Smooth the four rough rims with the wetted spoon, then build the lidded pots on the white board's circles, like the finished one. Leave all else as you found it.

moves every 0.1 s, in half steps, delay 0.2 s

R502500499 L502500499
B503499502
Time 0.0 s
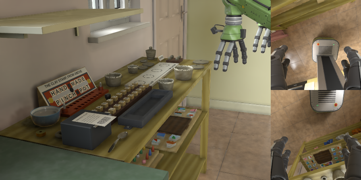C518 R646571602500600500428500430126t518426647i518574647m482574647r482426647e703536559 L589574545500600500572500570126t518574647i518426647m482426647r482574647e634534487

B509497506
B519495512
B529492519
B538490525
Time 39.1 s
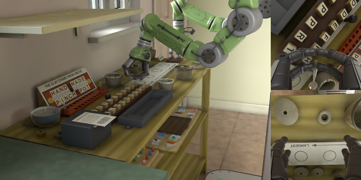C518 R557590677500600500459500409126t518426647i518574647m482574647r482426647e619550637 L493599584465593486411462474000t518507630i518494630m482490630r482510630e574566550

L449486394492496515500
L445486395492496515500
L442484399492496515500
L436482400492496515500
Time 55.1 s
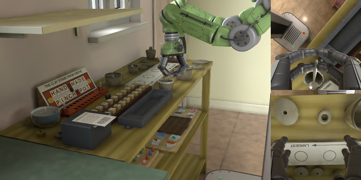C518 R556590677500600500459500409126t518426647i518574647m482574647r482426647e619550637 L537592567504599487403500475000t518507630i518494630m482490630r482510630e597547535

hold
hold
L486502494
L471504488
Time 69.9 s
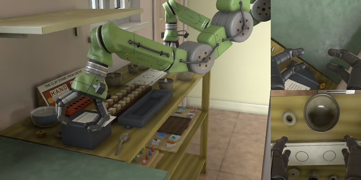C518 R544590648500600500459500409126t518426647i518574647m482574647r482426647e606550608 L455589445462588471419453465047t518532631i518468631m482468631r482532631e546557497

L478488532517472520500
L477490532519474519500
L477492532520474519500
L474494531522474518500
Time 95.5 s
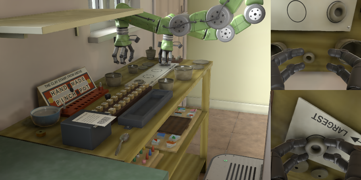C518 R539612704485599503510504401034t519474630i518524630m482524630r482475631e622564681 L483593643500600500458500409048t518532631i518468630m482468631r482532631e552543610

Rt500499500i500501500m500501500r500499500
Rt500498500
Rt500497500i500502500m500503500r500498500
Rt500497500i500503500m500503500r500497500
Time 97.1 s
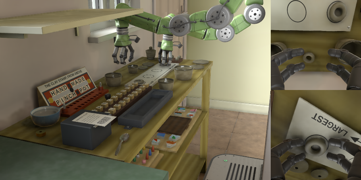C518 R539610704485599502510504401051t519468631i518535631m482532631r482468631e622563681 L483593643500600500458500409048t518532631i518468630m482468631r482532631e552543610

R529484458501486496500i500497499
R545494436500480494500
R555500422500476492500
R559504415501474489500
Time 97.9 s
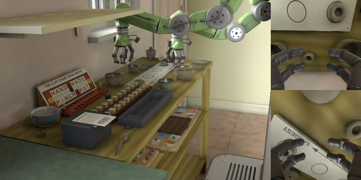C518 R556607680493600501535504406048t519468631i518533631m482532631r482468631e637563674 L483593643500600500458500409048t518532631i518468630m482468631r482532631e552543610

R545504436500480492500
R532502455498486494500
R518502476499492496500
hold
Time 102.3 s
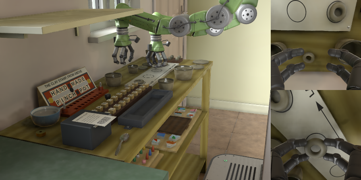C518 R527608674500600500552500414033t519475630i518524630m482523630r482477630e603554673 L483593643500600500458500409048t518532631i518468630m482468631r482532631e552544610

R502516499
R502518499
R502516499
R502512499
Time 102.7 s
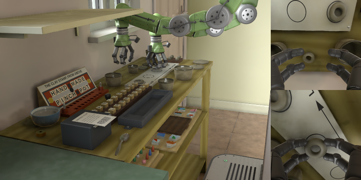C518 R526610674500600500551500414034t519475630i518524630m482523630r482477630e604555673 L483593643500600500458500409048t518532631i518468630m482468631r482532631e552544610

R504506499
hold
hold
hold
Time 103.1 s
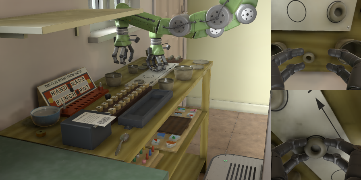C518 R527613674500600500552500414034t519475630i518524630m482523630r482477630e604556673 L483593643500600500458500409048t518532631i518468630m482468631r482532631e552544610

hold
hold
hold
R503496501
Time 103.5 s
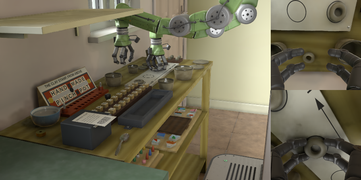C518 R527613674500600500552500414034t519475630i518524630m482523630r482477630e604556673 L483593643500600500458500409048t518532631i518468630m482468631r482532631e552544610

hold
hold
hold
Rt500501500i500497499m500498500r500503499
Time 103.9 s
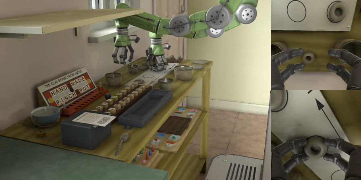C518 R527612674500600500552500414034t519475630i518524630m482523630r482477630e604556673 L483593643500600500458500409048t518532631i518468630m482468631r482532631e552544610

Rt500500499i500499500m500499500r500501500
Rt500499500i500501500m500501500r500499500
Rt500498500i500502500m500502500r500499500
Rt500498500i500502500m500502500r500498500
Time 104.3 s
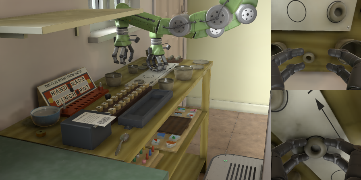C518 R527613674500600500552500414035t519474630i518525630m482524630r482476631e604556673 L483593643500600500458500409048t518532631i518468630m482468631r482532631e552544610

Rt500497500i500503500m500503500r500497500
Rt500495500i500506500m500507499r500493499
Ri500506500m500507499
Ri500504500m500505500r500496500
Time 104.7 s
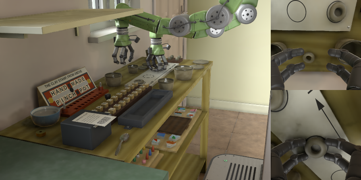C518 R527612674500600500552500414041t519471630i518528631m482527631r482473631e604556673 L483593643500600500458500409048t518532631i518468630m482468631r482532631e552544610

Ri500501500m500502501
Rt500500501m500500501
hold
hold
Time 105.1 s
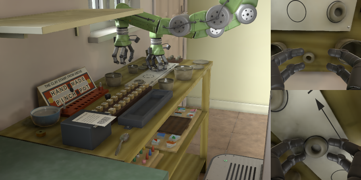C518 R527612674500600500552500414049t519467630i518532631m482532630r482468631e604556673 L483593643500600500458500409048t518532631i518468630m482468631r482532631e552544610

R502486499 L501502502501492502500
R504474501 L498506507501484502500
R515468502 L493512513501474504500
R531472505 L490516516502468506500
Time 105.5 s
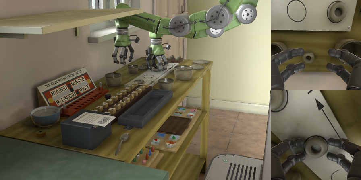C518 R527611674500600500551500414049t519468631i518532631m482532631r482468631e604555673 L482594643499600500461500408048t518532631i518468630m482468631r482532631e552544611

R562476510 L490518516502462506500
R591482516 L491516518502462506500
R606484517 L490518516500462508500
R612486518 L490518516500460508500
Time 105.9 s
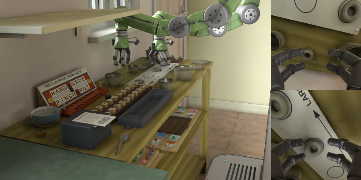C518 R535605675499600500551501414048t519468631i518532631m482532631r482468631e615557674 L480598646497600501484500401048t518532631i518468630m482468631r482532631e551546612

R612488518499500498500 L488518516502460508500
R613488520 L489518518502462508500
R610488518e597486497 L489518518502462508500e498502507
R603490516e556488497 L488520516502462506500e493492513
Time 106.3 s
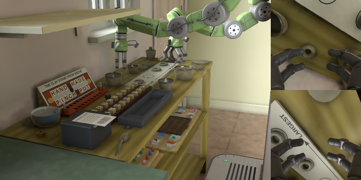C518 R558602679499600500551501414048t519468631i518532631m482532631r482468631e636559674 L477602650492600500512501401048t518532631i518468630m482468631r482532631e550546615

R583492512e573486492 L488518516502462506500e494494508
R561494508 L488518514502464506500e491492513
R535496504 L491512511502470506500e493492511
L494508508502480506500e494492508
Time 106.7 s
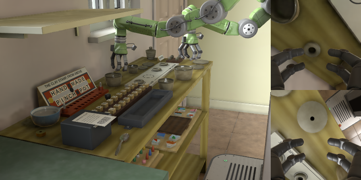C518 R577600682499600500551500414048t519468631i518532631m482532631r482468631e653556673 L474606654488599498539503408048t518532631i518468630m482468631r482532631e549545617

L499504504501490504500
hold
R502500499 L501498497
L501498497500500500500
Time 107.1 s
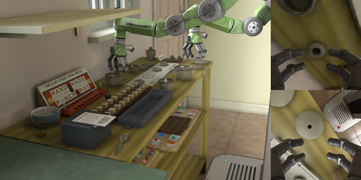C518 R579600683500600500551500414048t519468631i518532631m482532631r482468631e654556673 L473608655486599497550504413048t518532631i518468630m482468631r482532631e548544618

hold
L502500499
L502512499
L502522499
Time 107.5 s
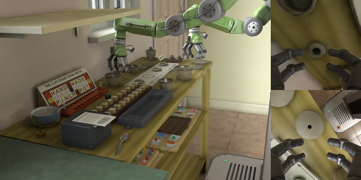C518 R579600683500600500551500414048t519468631i518532631m482532631r482468631e654556673 L473608655486599497550504414048t518532631i518468630m482468631r482532631e548544618

L504528499
L502524499
L503518497
L501508497
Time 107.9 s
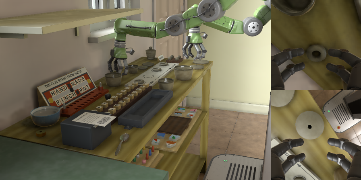C518 R579600683500600500551500414048t519468631i518532631m482532631r482468631e654556673 L473613655486599497550504414048t518532631i518468630m482468631r482532631e548544619

hold
L502500499
hold
hold
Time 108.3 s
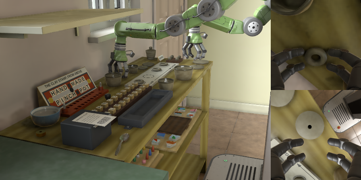C518 R579600683500600500551500414048t519468631i518532631m482532631r482468631e654556673 L473615655486599497550504414048t518532630i518468630m482468631r482532631e548544619

L502500499t500498500i500503500m500503500r500497500
L502502499t500496500i500505500m500505500r500495500
Lm500505500r500495500
Lt500494500i500505500m500505500r500495500
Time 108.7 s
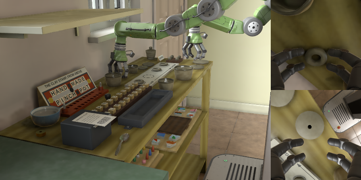C518 R579600683500600500551500414048t519468631i518532631m482532631r482468631e654556673 L473615655486599497550504414046t518531630i518469630m482469631r482531631e548544619

L504498499i500505500m500505500r500495500
L502494499i500505500m500505500r500495500
L502490499t500500501i500500501m500505500r500495500
L503486497t500502500i500501500m500501500r500499500
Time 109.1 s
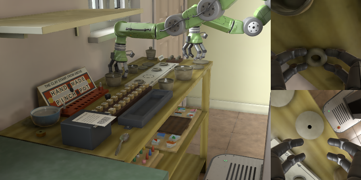C518 R579600683500600500551500414048t519468631i518532631m482532631r482468631e654556673 L473615655486599497550504414035t518525630i518475631m482475631r482525631e548544619

L515478495t500500499i500504498m500504498r500496498
L529470491t500497498i500507497m500506497r500493497
L558470486i500507497m500507497
L586474480i500507497m500507497r500491496
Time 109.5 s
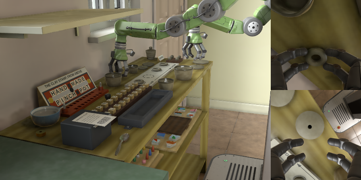C518 R579600683500600500551500414048t519468631i518532631m482532631r482468631e654556673 L474612655486599497550505414035t518526630i518475631m482477631r482524631e551548617

L606482476t500496499i500508497m500508497
L609488475m500508496r500490495
L609496473
L605500474
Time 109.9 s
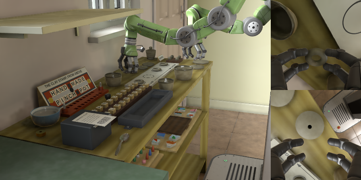C518 R579600683500600500551500414048t519468631i518532631m482532631r482468631e654556673 L492607651485599497550505414033t518525630i518476630m482477631r482524631e567561610

L586504480
L558504486
L531502492
hold
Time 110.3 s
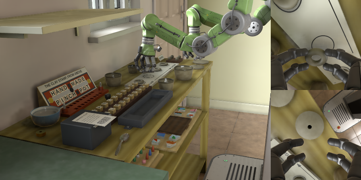C518 R579600683500600500551500414048t519468631i518532631m482532631r482468631e654556673 L511607646485599497550505414033t519525630i518476630m482477630r482524631e581568604

hold
hold
L500508500
L500518500
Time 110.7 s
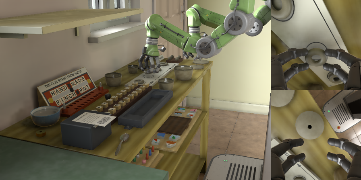C518 R579600683500600500551500414048t519468631i518532631m482532631r482468631e654556673 L513607646486599497550505414033t519525630i518476630m482477630r482524631e582568603

L499520498
L501516497
L502510499
L502508499
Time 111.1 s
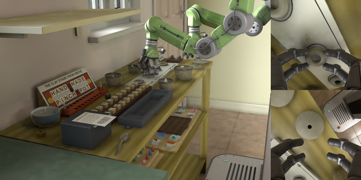C518 R579600683500600500551500414048t519468631i518532631m482532631r482468631e654556673 L513611645486599497550504414033t519525630i518476630m482477630r482524631e582569603

hold
hold
Lt500497499i500506499m500506498r500493497
Lt500499499i500502499m500502499r500497499
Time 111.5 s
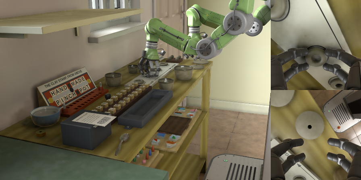C518 R579600683500600500551500414048t519468631i518532631m482532631r482468631e654556673 L513612646486599497550504414033t519525630i518476630m482477630r482524631e582569603

Lt500501500i500499500m500499500r500501500
Lt500502500
Lt500502500i500498500m500498500r500503500
Lt500503500i500498500m500497500r500503500
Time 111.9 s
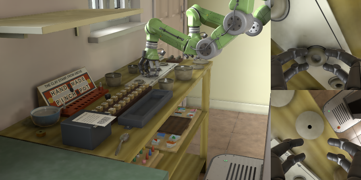C518 R579600683500600500551500414048t519468631i518532631m482532631r482468631e654556673 L513612646486599497550504414034t519526630i518475630m482477631r482524631e582569603

Lt500506500i500494500m500493500r500507500
Lt500506501m500493500
Lt500506502
Li500498500
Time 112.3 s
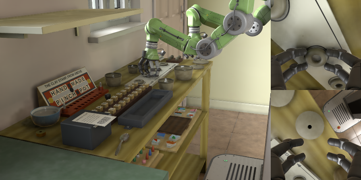C518 R579600683500600500551500414048t519468631i518532631m482532631r482468631e654556673 L513612646486599497550504414043t519530630i518471630m482472631r482529631e582569603

Lt500503502
hold
hold
L502488499
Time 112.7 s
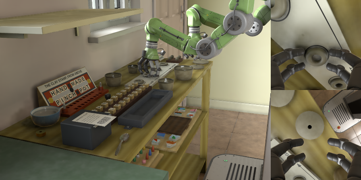C518 R579600683500600500551500414048t519468631i518532631m482532631r482468631e654556673 L513612646486599497550504414048t519533631i518469630m482468631r482532631e582569603

L502476499
L502466499t500499500
L501466497t500498499
L502472499t500497499
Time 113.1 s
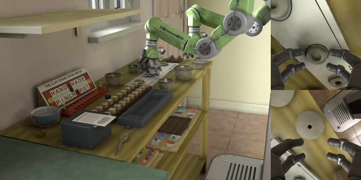C518 R579600683500600500551500414048t519468631i518532631m482532631r482468631e654556673 L513609646486599497550504414050t519535632i518469630m482468631r482532631e581568604

L502478499
hold
hold
L500498500
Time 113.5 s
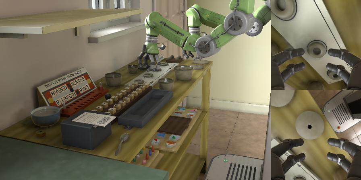C518 R579600683500600500551500414048t519468631i518532631m482532631r482468631e654556673 L513603646486599497550505414047t519532631i518469630m482468631r482532631e581566604

hold
hold
Lt500505505i500494505m500495505r500505505
Lt500516513i500482514m500482514r500518514
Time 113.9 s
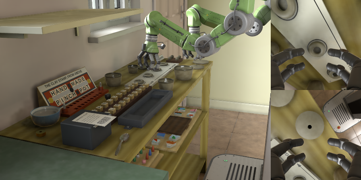C518 R579600683500600500551500414048t519468631i518532631m482532631r482468631e654556673 L513603646486599497550504414047t519532631i518469630m482468631r482532631e580566604

Lt500531516i500467516m500468516r500532516
Lt500531510i500466510m500465510r500534510
Lt500524503m500477503
Lt500513499i500490499m500490499r500510499
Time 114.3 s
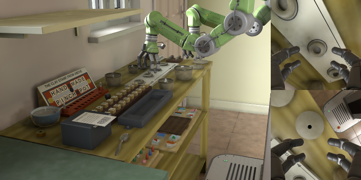C518 R579600683500600500551500414048t519468631i518532631m482532631r482468631e654556673 L513603646486599497550504414097t519556647i518442646m482443646r482558646e580566604

hold
hold
L486496490t500496500i500503500m500502500r500498500
L468494478499500498500t500490500i500509500m500508500r500492500
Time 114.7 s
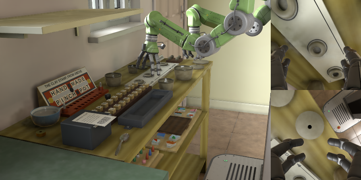C518 R579600683500600500551500414048t519468631i518532631m482532631r482468631e654556673 L513603646486599497550504414126t519574647i518427646m482427647r482573647e580566604

L445490463501500496500t500488500i500513500m500512500r500488500
L427486454501498496500t500490500i500512500m500511500r500489500
L416484446501498496500t500493500i500505500m500510500r500490500
L414484447501500496500t500495500i500505500m500504500r500496500
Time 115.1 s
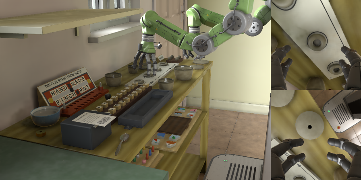C518 R579600683500600500551500414048t519468631i518532631m482532631r482468631e654556673 L507602642488599497550504414113t519565647i518435647m482435647r482565647e576565604

L412482446499500496500t500496500i500504500m500504500r500496500
L412482446499500496500t500503500i500507500m500505500r500495500
L417482448t500503500i500502500m500501500r500499500
L421484449501500497500t500500499
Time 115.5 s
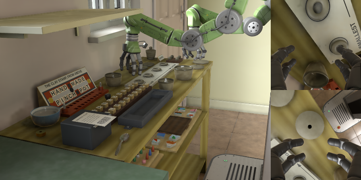C518 R579600683500600500551500414048t519468631i518532631m482532631r482468631e654556673 L486599629492600497551501414096t519556647i518444647m482443647r482557647e558555603

L438486461501500497500t500495500i500505501m500506501r500494501
L458490473t500497500i500499500m500500499r500500499
L481494487m500499500r500501500
Le493486498
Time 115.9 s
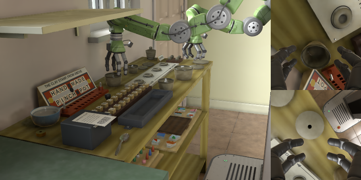C518 R579600683500600500551500414048t519468631i518532631m482532631r482468631e654556673 L471597620495600497551500414092t519556647i518448647m482447647r482553647e547547601

L503496501
hold
L503502501t500497500i500503500m500502500r500498500
L503516501t500495500i500505500m500504500r500496500
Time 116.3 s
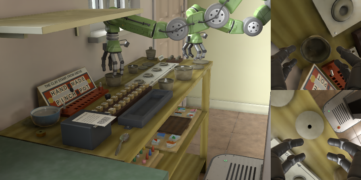C518 R579600683500600500551500414048t519468631i518532631m482532631r482468631e654556673 L470596619495600497551500414094t519556647i518445647m482445647r482556647e546546601

L503528501i500505500
L504532501t500497500i500505500m500504500r500496500
L504530501i500505500m500504500r500496500
L502522499t500498500i500505500m500504500r500496500
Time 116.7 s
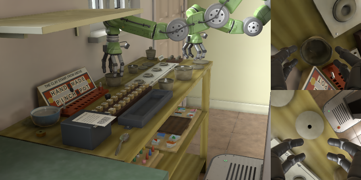C518 R579600683500600500551500414048t519468631i518532631m482532631r482468631e654556673 L470600619495600497551500414085t519551647i518450647m482448647r482552647e547548601

L502512499t500498500i500505500m500504500r500496500
L502502499t500497500i500505500m500504500r500496500
Lt500497500i500505500m500504500r500496500
Lt500497500i500505500m500505500r500496500
